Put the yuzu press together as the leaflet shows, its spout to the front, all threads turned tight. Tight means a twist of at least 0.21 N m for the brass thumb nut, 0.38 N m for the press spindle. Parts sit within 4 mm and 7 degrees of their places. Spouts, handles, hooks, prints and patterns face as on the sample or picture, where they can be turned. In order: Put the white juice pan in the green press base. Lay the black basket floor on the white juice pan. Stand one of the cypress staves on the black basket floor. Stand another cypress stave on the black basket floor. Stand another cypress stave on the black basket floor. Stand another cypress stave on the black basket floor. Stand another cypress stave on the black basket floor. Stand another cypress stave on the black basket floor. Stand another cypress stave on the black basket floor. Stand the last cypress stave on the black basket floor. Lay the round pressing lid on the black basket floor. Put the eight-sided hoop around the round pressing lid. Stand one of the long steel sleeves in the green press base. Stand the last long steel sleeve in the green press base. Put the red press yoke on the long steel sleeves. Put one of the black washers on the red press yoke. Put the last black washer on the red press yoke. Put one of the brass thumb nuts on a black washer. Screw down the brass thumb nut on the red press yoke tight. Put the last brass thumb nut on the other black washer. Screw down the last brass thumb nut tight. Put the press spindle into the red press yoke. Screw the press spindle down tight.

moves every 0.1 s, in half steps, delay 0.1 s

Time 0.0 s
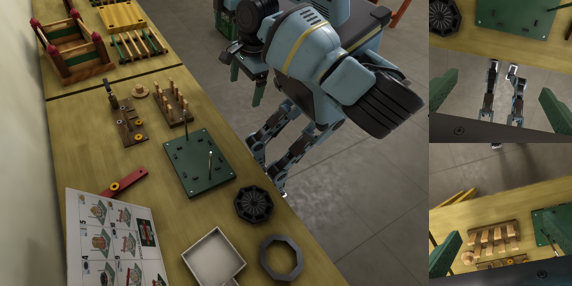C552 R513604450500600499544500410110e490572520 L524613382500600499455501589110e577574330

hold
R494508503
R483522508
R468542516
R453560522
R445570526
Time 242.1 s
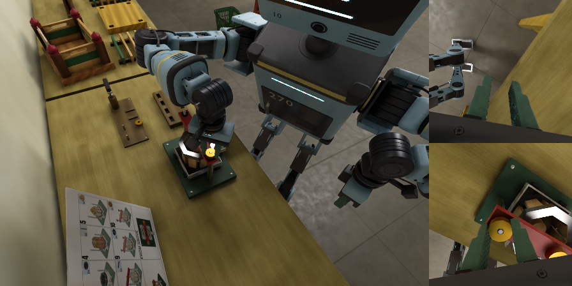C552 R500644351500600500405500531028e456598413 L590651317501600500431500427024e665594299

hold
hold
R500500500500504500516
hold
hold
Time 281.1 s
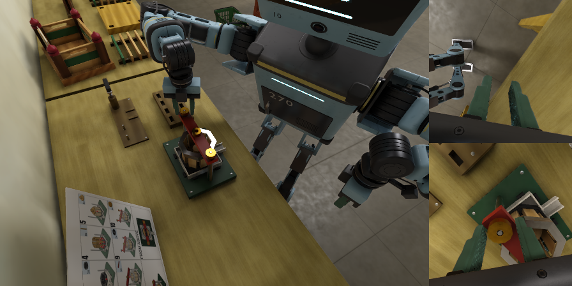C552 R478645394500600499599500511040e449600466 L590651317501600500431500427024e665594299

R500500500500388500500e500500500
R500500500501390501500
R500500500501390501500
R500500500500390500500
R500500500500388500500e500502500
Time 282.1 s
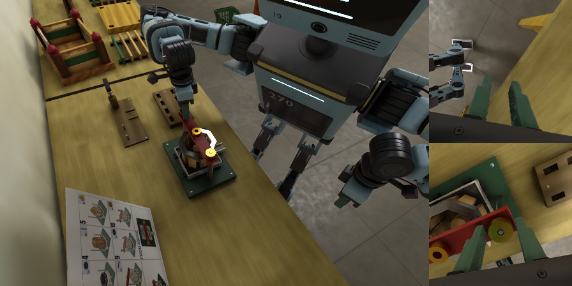C552 R478645394500600499473501596040e449603465 L590651317501600500431500427024e665594299

R500500500500516500460
R500500500500536500500
R500500500500568500500
R500500500500594500500e501494501
R500500500500608500500
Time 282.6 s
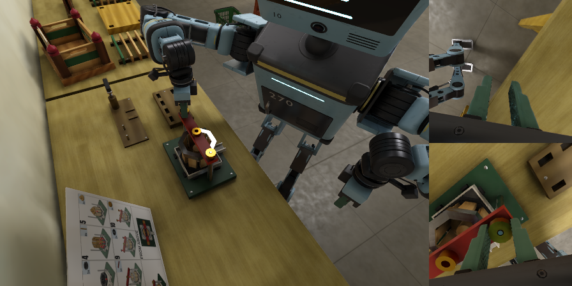C552 R478645394500600499510501600029e449602465 L590651317501600500431500427024e665594299

R500500500500610500500
R500500500500612500500e501492501
R500500500500612500500
R500500500500610500500
R500500500500610500500
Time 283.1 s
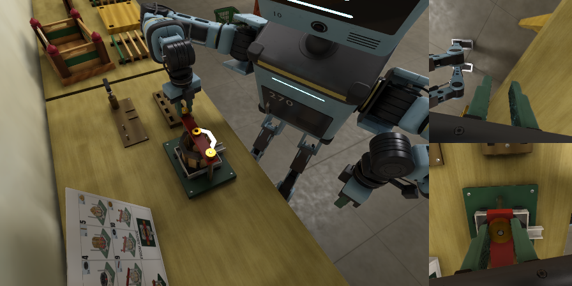C552 R478645394500600499585501553028e449601465 L590651317500600500431500427024e665594299

R500500500500610500500e501494501
R500500500500612500500
R500500500500612500500
R501500499499610499500e501494504
R501500499499610499500
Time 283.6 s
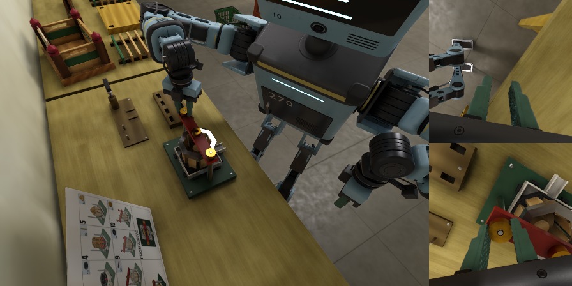C552 R478645394500600499584500445028e449600466 L590651317501600500431500427024e665594299

R501500499500610500500
R501500499500612500500e501490501
R501500499500612500500
R501500499500610500500
R501500499499602499500
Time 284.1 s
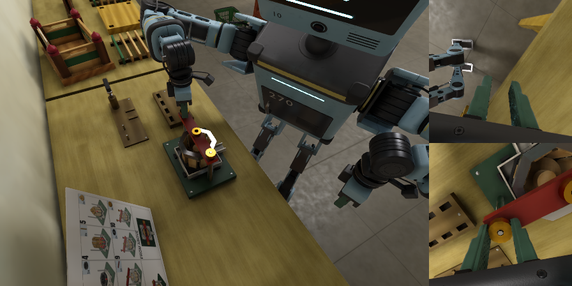C552 R478645394500600499497499400028e449598466 L590651317501600500431500427024e665594299

R501500499499566499500
hold
R501500499500506500500
R500500500500498500500
hold
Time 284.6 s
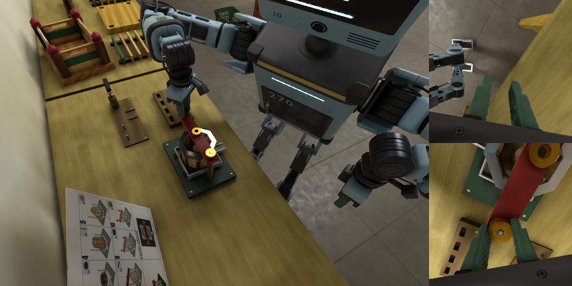C552 R478645394500600499460499408028e449598466 L590651317501600500431500427024e665594299

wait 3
R500500500500504500500
R500500500500510500500
hold
hold
R500500500500504500516
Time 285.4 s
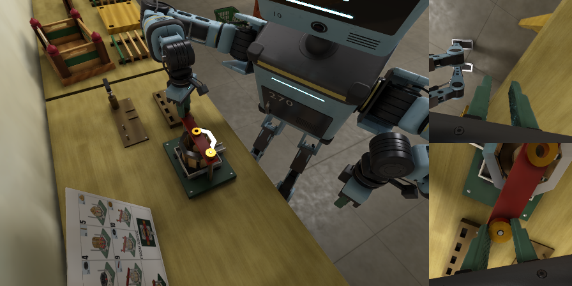C552 R478645394500600499457499410028e449599466 L590651317501600500431500427024e665594299

hold
hold
hold
hold
hold
R500480500e500502497 Le500510500
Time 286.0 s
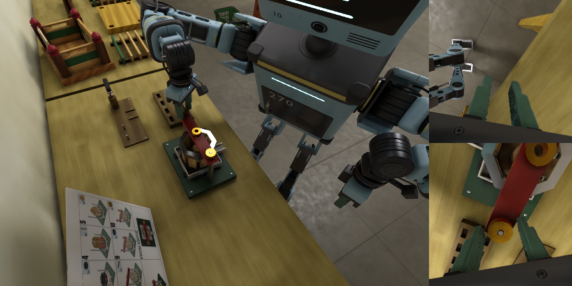C552 R478645394500600499456499410044e449599466 L590651317501600500431500427024e665594299

R497462500500498500500
R487466507500488500497
R477476513500480500500
R467492520500472500500
R460498524500464500500
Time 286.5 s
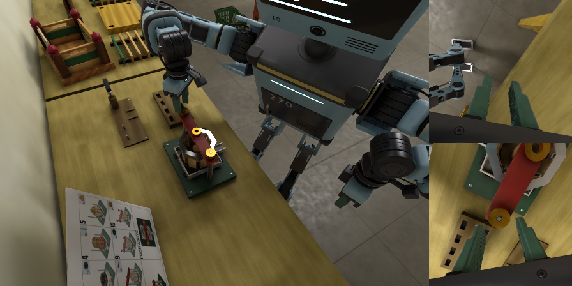C552 R474638396500600499465499406041e450600469 L590651317500600500431500427024e665595299

R457502524500462500500
R457502524501462501500
R457502524501462501500
R457502524500462500500
R457502524500462500500
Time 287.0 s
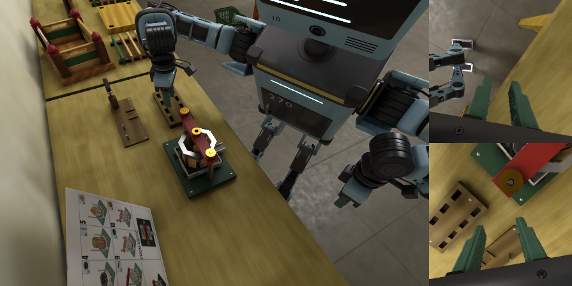C552 R464638402500600499496499400041e452603476 L590651317500600500431500427024e665595299

R455504525500462500500
R455504525500462500500
R457502524500462500500
R457502524501462501500
R457504524501462501500
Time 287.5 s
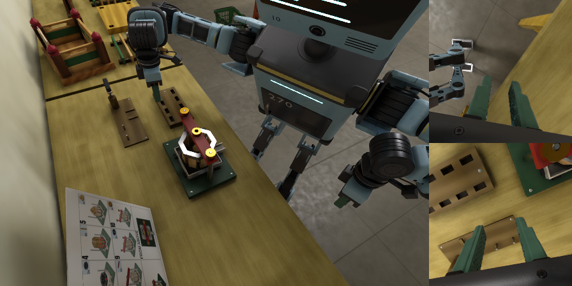C552 R452639409501600499531499405041e454607483 L590651317500600500431500427024e665595299

R457504524500462500500
R457502524500460500500
R455502525499460501500
R457504524500462500500
R457504524500462500500
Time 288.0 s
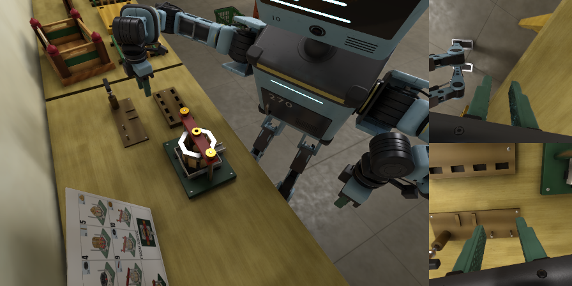C552 R439640417500600498566499425041e457610489 L590651317500600500431500427024e665595299

R457504524501462501500
R457502524501462501500
R457502524500462500500
R457504524500462500500
R455504525499462501500
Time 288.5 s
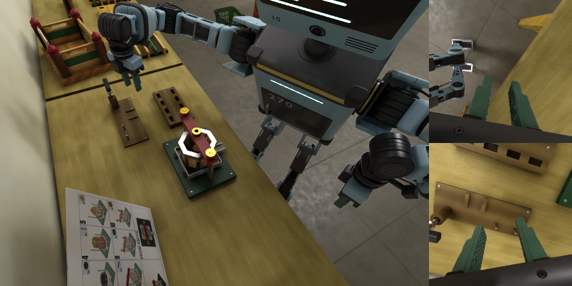C552 R429641423501600499586499449041e457611490 L590651317500600500431500427024e665595299

R455502525499462501500
R457502524501462501500
R457504524501462501500
R457504524500460500500
R457502524500460500500
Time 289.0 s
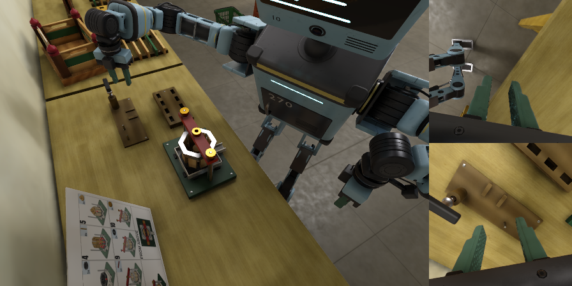C552 R417641429500600499598500482041e458611491 L590651317500600500431500427024e665595299

R457502524501462501500
R457504524501462501500
R457504524500462500500
R457502524500462500500
R457502524499462501500e493492490
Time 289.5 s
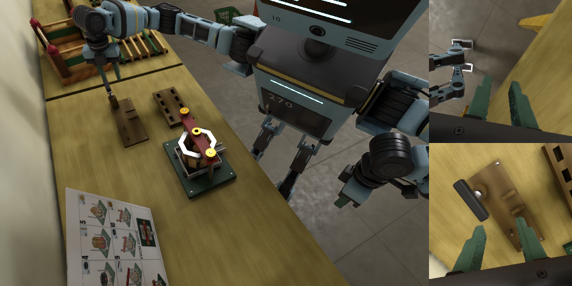C552 R404642437501600499598500521041e456611488 L590651317500600500431500427024e665595299

R461504523499466501500e496490493
R468508519501472501500
R478520512501482501500
R488526505500490500500
R497518503
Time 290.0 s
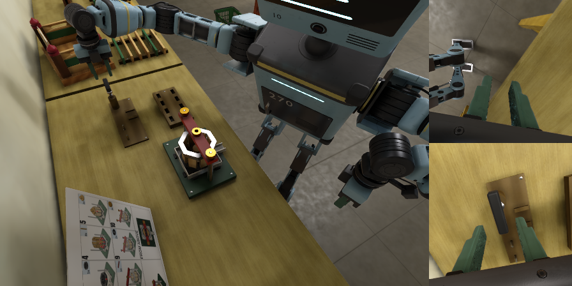C552 R396645441500600499589501545041e456610487 L590651317501600500431501427024e665594299

hold
R500500500
hold
R499502499
R500516500
R500532500
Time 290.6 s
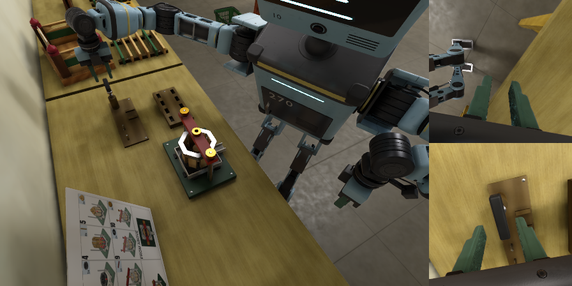C552 R395647442500600498589501546041e456610487 L590651317501600500431500427024e665594299

R500544500500502500500
R500546500
R501536501
R501522501
R500510500
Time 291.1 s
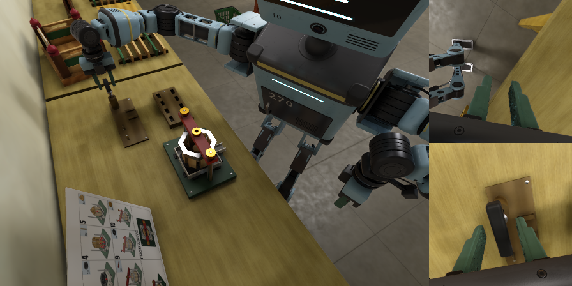C552 R395658442500600499589501545041e457612489 L590651317501600500431500427024e665594299

hold
hold
R500500500500500500460
hold
hold
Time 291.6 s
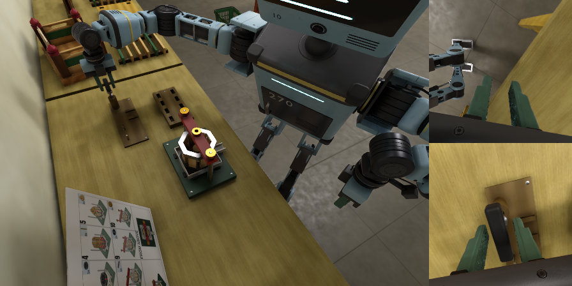C552 R395658442500600499589501545020e456612489 L590651317501600500431500427024e665594299

hold
hold
hold
R500480500
R500456500
R499430499
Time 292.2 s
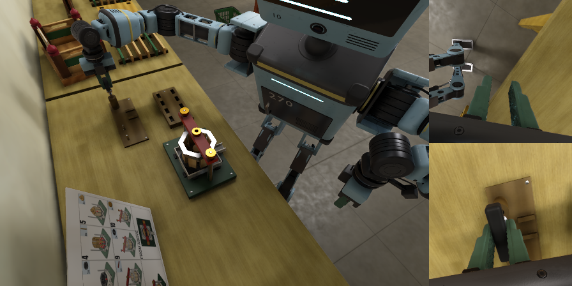C552 R395654442500600498589501545017e456611488 L590651317501600500431500427024e665594299

R502416496
R520426484
R541444470
R562458455
R577464445500500500500
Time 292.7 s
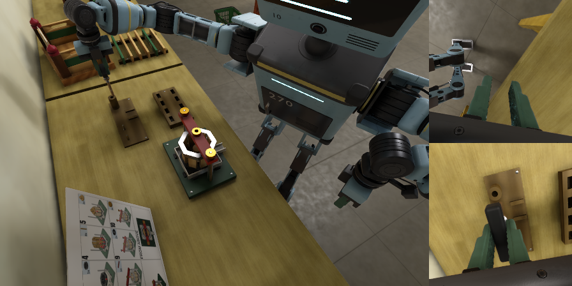C552 R401638437500600499589501545017e455609486 L590651317501600500431500427024e665594299

R584470441
R583470439
R583468439
R584468441e494484479
R586468439e491480473
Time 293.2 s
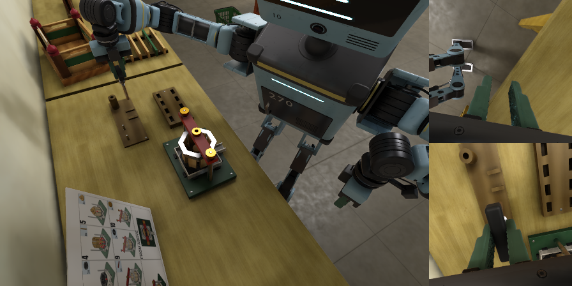C552 R423629421499600499589501545017e455608485 L590651317501600500431500427024e665594299

R584468438e487478463
R584470438e487478460
R584466438e487472454
R583468439
R583468439
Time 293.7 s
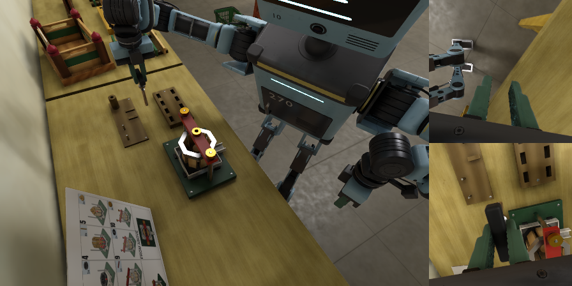C552 R446620405500600499589501545017e451602475 L590651317501600500431500427024e665594299

R584468441
R586468439e498454439
R584472438e504446436
R584476438500498500500e507450431
R586484439e510458425
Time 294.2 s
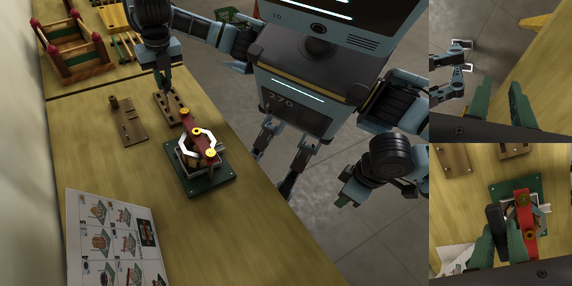C552 R468612388500600499589501545017e450591458 L590651317501600500431500427024e665594299

R584490441
R577494445
R564500454
R541514470
R520524487
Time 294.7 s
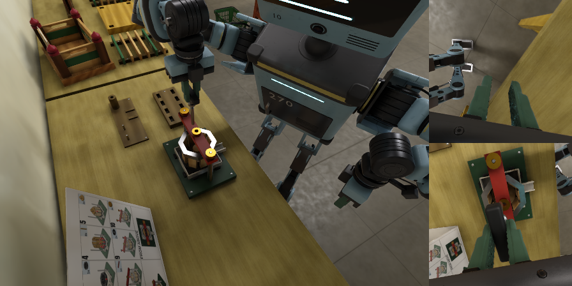C552 R488611374500600500589500546017e453582439 L590651317501600500431500427024e665594299

R506518497
R500506500
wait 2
R500500500
R500504500
R500508500
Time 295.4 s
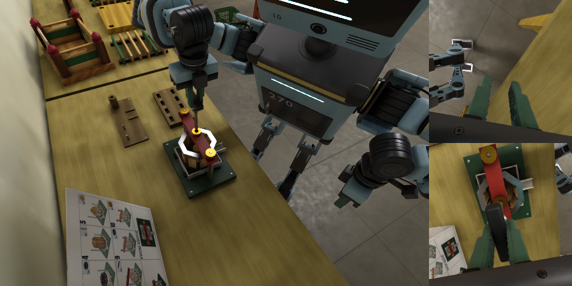C552 R489614373500600499589500546017e453584437 L590651317501600500431500427024e665594299

R499510499
R499510499
R500510500
R501510501
R500508500
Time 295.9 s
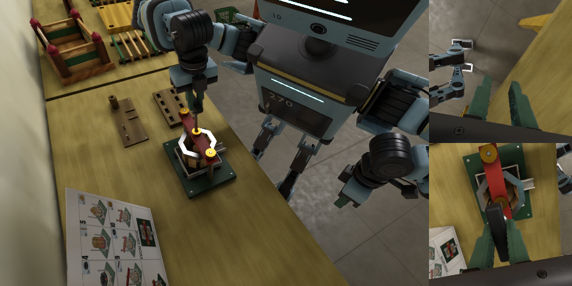C552 R489617373500600499589500546017e452585437 L590651317501600500431500427024e665594299

R500506500
hold
hold
hold
R500516500e498502504
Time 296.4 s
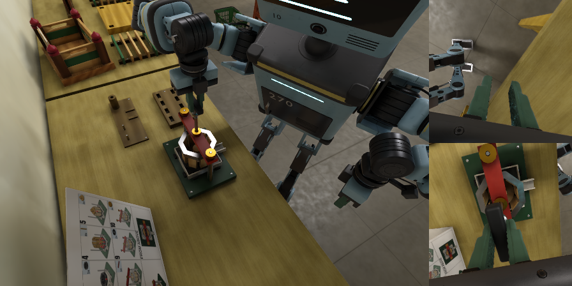C552 R489618373500600499589500546017e452585437 L590651317501600500431500427024e665594299

R500534500e496508507
R500544500
R500548500
R500548500
R500544500
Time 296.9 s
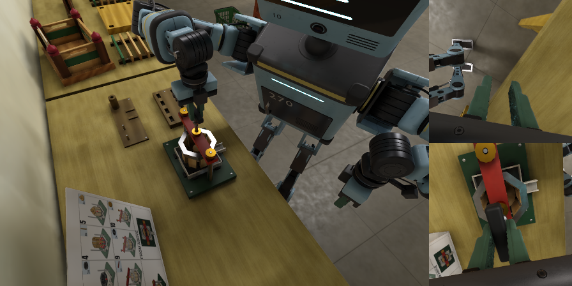C552 R489628373500600500589500546017e451589438 L590651317501600500431500427024e665594299

R500532500
R500520500
R500510500
hold
R500500500
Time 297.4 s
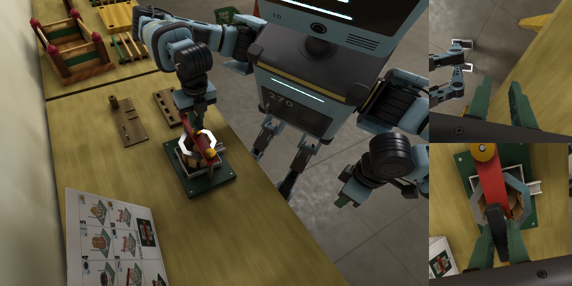C552 R489635373500600499589500546017e450592438 L590651317500600500431500427024e665594299

hold
R500500500500504500500
R500500500500522500500
R500500500500546500500e503490503
R500500500500570500500
R500500500500586500500
R500500500500594500500e504484504
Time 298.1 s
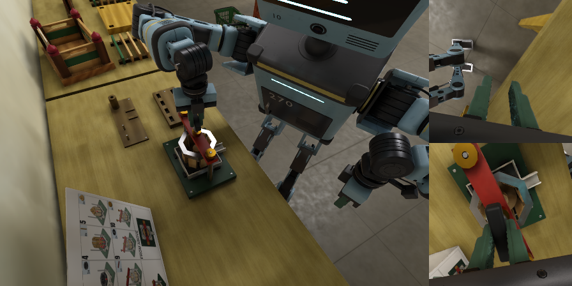C552 R489635373500600499600500507017e450591439 L590651317500600500431500427024e665594299

R500500500500594500500
R500500500500594500500
R500500500500594500500e504484504
R500500500500594500500
R501500499500594500500
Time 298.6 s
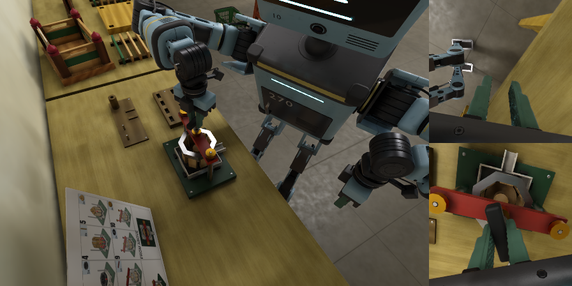C552 R489635373500600499570499428017e451586440 L590651317501600500431500427024e665594299

R501500499500596500500e506484503
R501498499500596500500
R501498499500594500500
R501500499500584500540
R501498499500532500540e504490502
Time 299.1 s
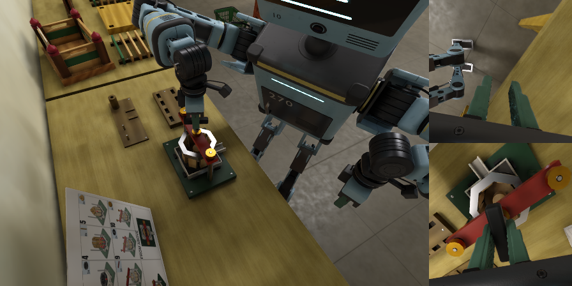C552 R489635373500600499498499400017e452584441 L590651317501600500431500427024e665594299

R500500500500472500540
R500500500500426500540
R499500501501400499536
R500500500500390500500e496512496
R500500500500388500500
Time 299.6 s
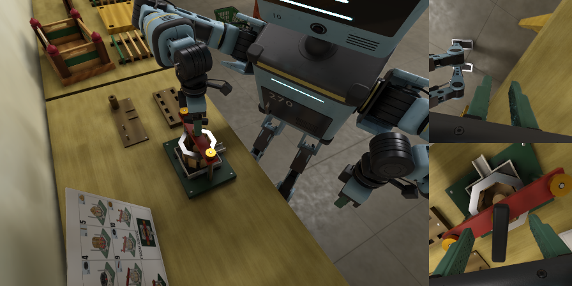C552 R489635373501600500536499407088e451586440 L590651317501600500431500427024e665594299

R500500500500386500500
R500500500500386500500
R500500500500386500500e496514496
R500500500500388500500
R500500500500388500500
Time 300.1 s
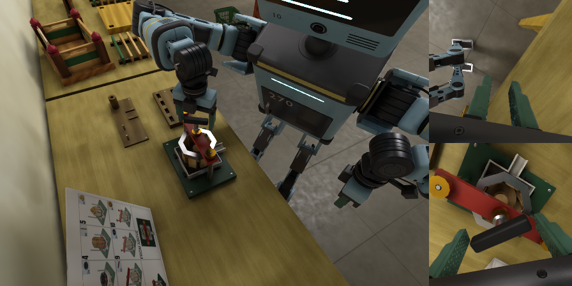C552 R489635373500600500599500485089e450590439 L590651317501600500431500427024e665594299

R500502500500388500500e496514498
R500500500500386500500
R500500500500386500460
R500500500500388500460e497516494
R500500500500396500460
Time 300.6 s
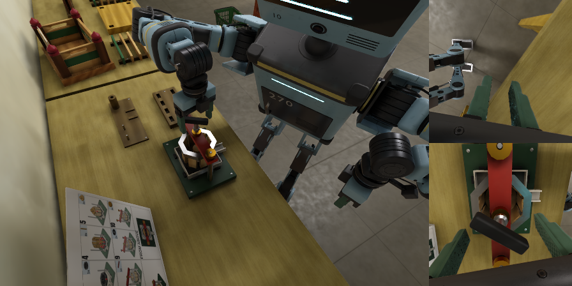C552 R489635373500600500562500578082e449595437 L590651317500600500431500427024e665594299

R500500500500434500460
R501500499500476500460
R500500500500496500460
R500500500500500500460
R500500500500500500460
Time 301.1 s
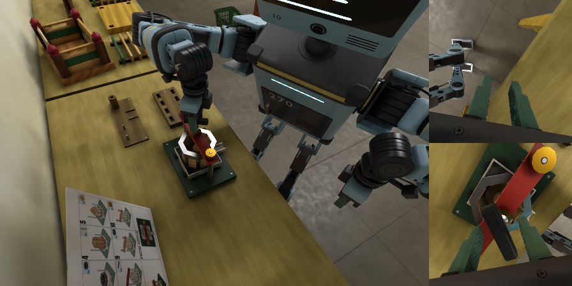C552 R489635373500600500527500596039e449596437 L590651317500600500431500427024e665594299

R500500500500500500469
hold
hold
R499500499500524500500e500492506
R499500499500550500500
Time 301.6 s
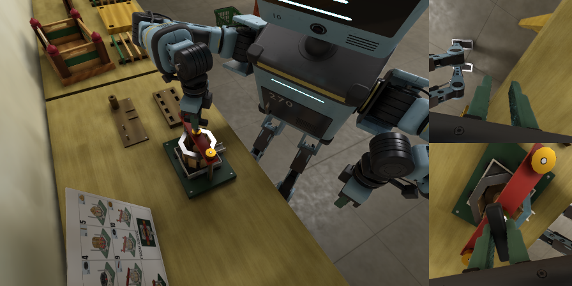C552 R489635373500600500527500596017e449596437 L590651317500600500431500427024e665594299

R499500499500580500500
R499500499500602500500e503484506
R500500500500610500500
R500500500500612500500
R500500500500612500500e504484504
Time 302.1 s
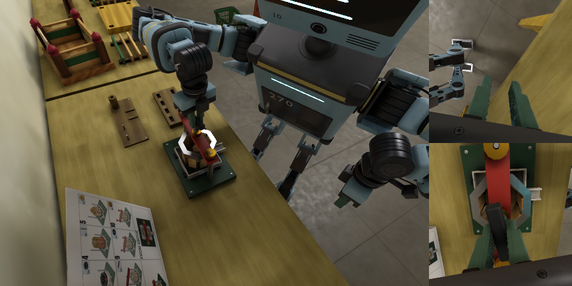C552 R489635373500600499590500543017e450592438 L590651317501600500431500427024e665594299

R500498500500612500500
R500498500500614500500e505480506
R500498500500614500500
R500498500500612500500
R500498500501612501500e506480503
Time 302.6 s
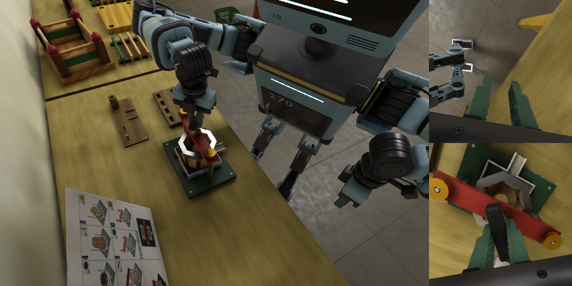C552 R489635373500600499582499443017e451588440 L590651317501600500431500427024e665594299

R500498500501612501500
R503498500500614500500e507478504
R501498499500614500500
R501498499500600500540
R501498499500542500540
